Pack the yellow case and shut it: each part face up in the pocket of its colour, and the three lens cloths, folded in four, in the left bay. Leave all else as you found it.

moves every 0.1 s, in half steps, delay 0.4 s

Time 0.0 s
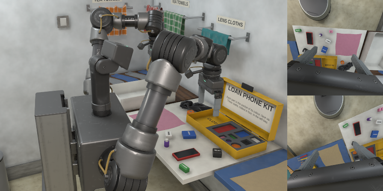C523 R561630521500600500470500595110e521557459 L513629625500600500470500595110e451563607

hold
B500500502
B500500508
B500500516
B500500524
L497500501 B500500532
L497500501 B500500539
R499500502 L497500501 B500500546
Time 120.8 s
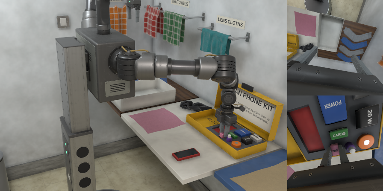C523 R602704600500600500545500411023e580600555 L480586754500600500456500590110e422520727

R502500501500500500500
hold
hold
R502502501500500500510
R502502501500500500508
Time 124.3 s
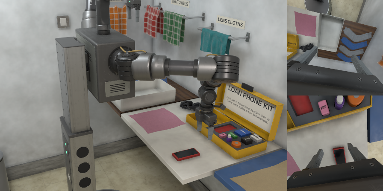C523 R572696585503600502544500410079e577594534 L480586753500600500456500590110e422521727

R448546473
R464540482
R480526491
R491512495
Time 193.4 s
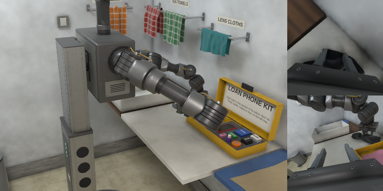C523 R546677635468526591594500533060e563632514 L592716720524587542587500450049e511638700

L498504499499500502490
L500504500499500502490
L500504500500500500490
L499504502500500500490
L497504501500500500490
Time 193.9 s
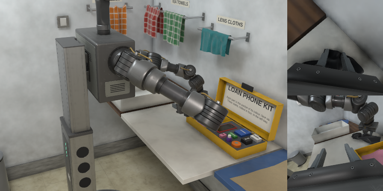C523 R546677635468526591594500533060e563632514 L591716720525587542587500450040e510638700

L497504501500500500490
L499504502499500502490
L500504500499500502495
hold
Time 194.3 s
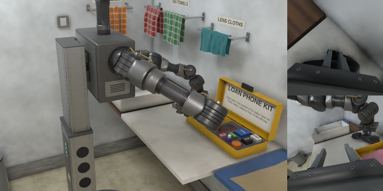C523 R546677635468526591594500533060e563632514 L592716720524587542587500450019e511638699

hold
hold
hold
hold
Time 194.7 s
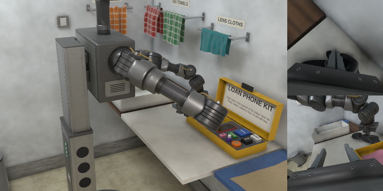C523 R546677635468526591594500533060e563632514 L592716720524587542587500450002e511638699

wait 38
Le506490494
Le511484485
Le515478477
L497500501e513478485
L492486498498502499500e502484517
L484466496
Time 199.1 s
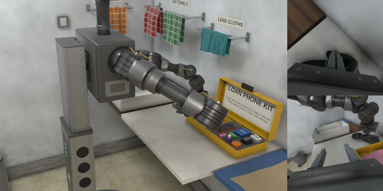C523 R546677635468526591594500533060e563632514 L592716720524587542587500450002e511637699

L473444494499504502500
L466428490499506502500
L466420488500506500500
L465422485500506500500
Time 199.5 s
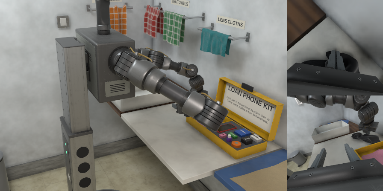C523 R546677635468526591594500533060e563632514 L591716720525587542586500449002e513634697

L465428480499506502500e498458536
L464430478497506501500e510414535
L459432479e513384535
L450436479498502503500e509378528
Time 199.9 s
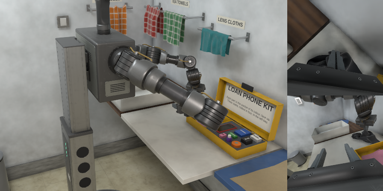C523 R546677635468526591594500533060e563631514 L585703718526587541584500446002e509631711

L447434477497502505500e503384523
L448434478497504505500e497398517
L452432475497504505500e495404509
L452434475498504503500e493412505
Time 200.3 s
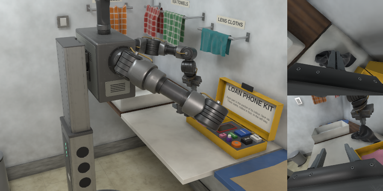C523 R546677635468526591594500533060e563631514 L578689713529588539582499443002e510617719

L450434474498504503500e490412501
L451432473498504503500e485404498
L453432469496504503500e483398490
L454434467497506501500e481402485
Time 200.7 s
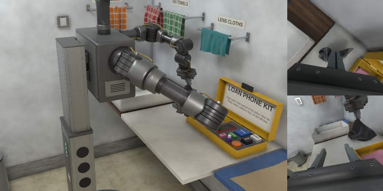C523 R546677635468526591594500533060e563631514 L568676709528589537581499441002e509596723

L452436466499506502500e478402478
L452436466498506503500e475402472
L453436465e469400466
L454434463498504503500e464400462
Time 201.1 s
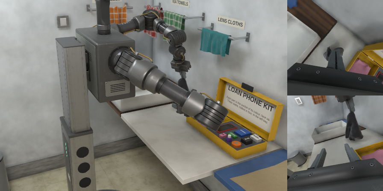C523 R546677635468526591594500533060e563632514 L559663703527590535579500438002e507577722

L453438465498506503500e459402459
L453438465497506501500e456412464
L452438464497504501500
L453440462498504503500
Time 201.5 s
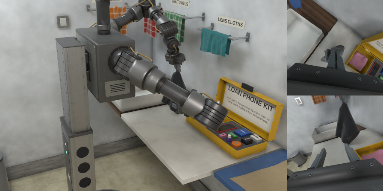C523 R546677635468526591594500533060e563632514 L549650696528590533576500436002e501558717

L455444458497506505500
L457450455495506504500
L464460462495506504500
L473470471
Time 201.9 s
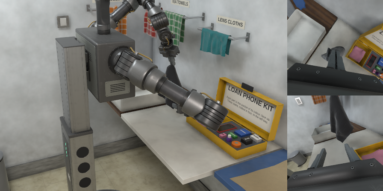C523 R546677635468526591594500533060e563631514 L540637689528591531574500433002e493540710

L486484485
hold
L501500498
hold
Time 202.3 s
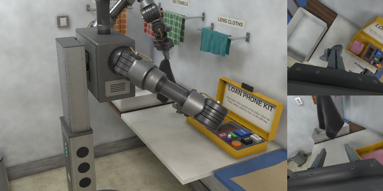C523 R546677635468526591594500533060e563631514 L531627681527592528571500430002e486532708

hold
hold
hold
hold
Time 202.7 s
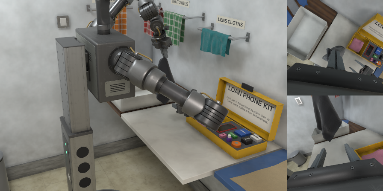C523 R546677635468526591594500533060e563631514 L529625679526593527571500430002e485530707

hold
hold
hold
hold
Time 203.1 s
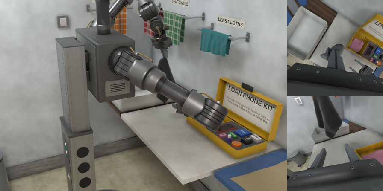C523 R546677635468526591594500533060e563631514 L529625678526593527571500430002e485530706

hold
hold
hold
hold
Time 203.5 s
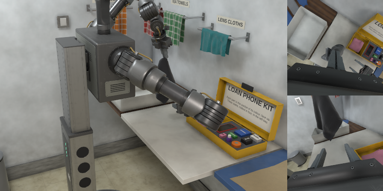C523 R546677635468526591594500533060e563631514 L529625678526593527571500430002e485530706

hold
hold
hold
hold
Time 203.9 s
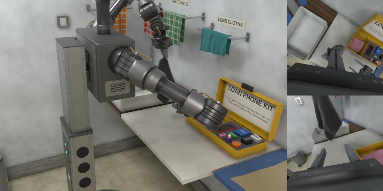C523 R546677635468526591594500533060e563631514 L529625679526593527571500430002e485530706

hold
hold
hold
hold
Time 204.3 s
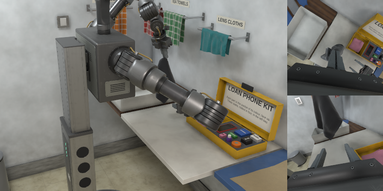C523 R546677635468526591594500533060e563631514 L529625679526593527571500430002e485530706

hold
hold
hold
hold
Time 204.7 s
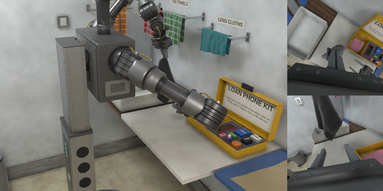C523 R546677635468526591594500533060e563631514 L529625679526593527571500430002e485530706

hold
hold
hold
hold
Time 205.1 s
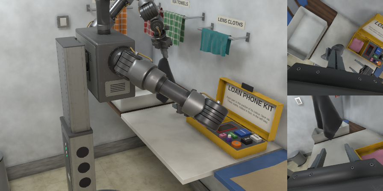C523 R546677635468526591594500533060e563631514 L529625679526593527571500430002e485530706

hold
hold
hold
hold
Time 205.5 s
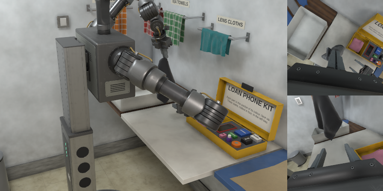C523 R546677635468526591594500533060e563631514 L529625679526593527571500430002e485530706

hold
hold
hold
hold
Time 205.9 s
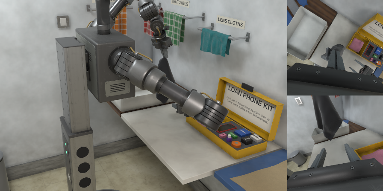C523 R546677635468526591594500533060e563631514 L529625679526593527571500430002e485530706

hold
hold
hold
hold
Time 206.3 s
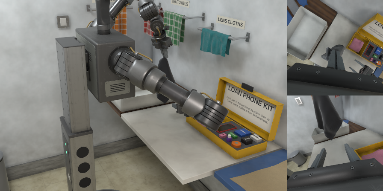C523 R546677635468526591594500533060e563631514 L529625679526593527571500430002e485530706

hold
hold
hold
hold
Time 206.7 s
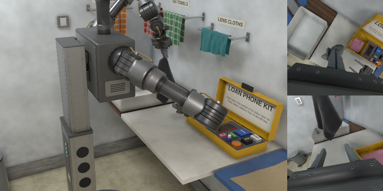C523 R546677635468526591594500533060e563631514 L529625679526593527571500430002e485530706

hold
hold
R502498501500498500475 L500500500500508500500
R503496504502498501500 L500498500500516500500
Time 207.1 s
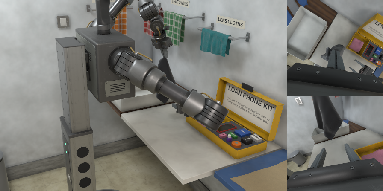C523 R546677635468526591594500533060e563631514 L529625679526593527571500430002e485530706

R504494505503496502500 L498498499500524500500
R504494505503496502500 L497498498500528500500e484498521
R506494506503494502500 L497500498500532500500
R506494506503494502500 L499498497500532500500
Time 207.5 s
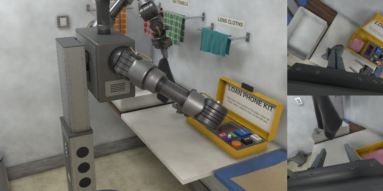C523 R546677635468526591594500533060e563631514 L529625678527593527570500428002e485530707

R508494507504494500500 L499498497499532502500
R508494507504496500500 L499498497500532500500
R506494506505496503500 L497498498498532499500
R505494507505494503500 L496498495498532499500
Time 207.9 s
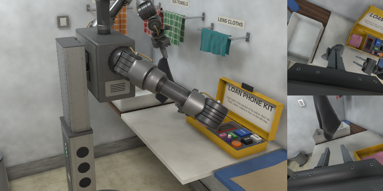C523 R548676636465523591593501536035e564632515 L529625678532593521555500416002e482531711

R505494507503494502500 L497498496500532500500e484506528
R505494507503494502500 L497498496500532500500
R505494507503496502500 L497498496500532500500
R504494509505494503500 L497498494500532500500
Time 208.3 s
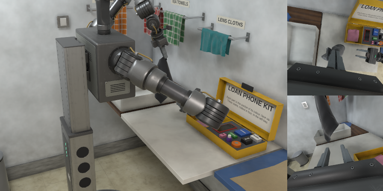C523 R549675637462520590592500539035e565632517 L529625678535593513534500406002e480532717

R505492512504494500500 L497498494500530500500
R505494512504494500500 L497498494500532500500
R505494512503494502500 L498498495500532500500
R505494512503492502500 L498498495500532500500
